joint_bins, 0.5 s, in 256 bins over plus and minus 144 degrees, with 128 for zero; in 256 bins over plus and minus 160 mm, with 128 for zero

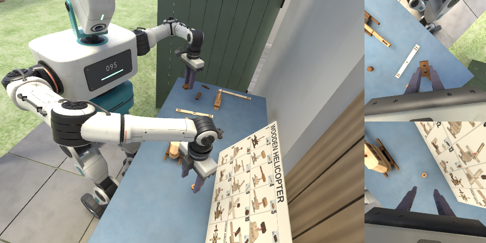R joints 104 9 -111 59 -69 81 -23, 571 -65 108, 0 0 -100, 94 -35 0, 57. L joints 104 102 -91 137 98 -101 105, 255 395 131, 0 1 -100, -94 35 0, 27. Torso joints 335. Base. Camera 691 -408 733, -35 63 -69, 82 57 11

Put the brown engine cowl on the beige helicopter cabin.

128 128 128 128 128 128 128 114 127 115 131 128 132 129 111 0 128 128 128 128
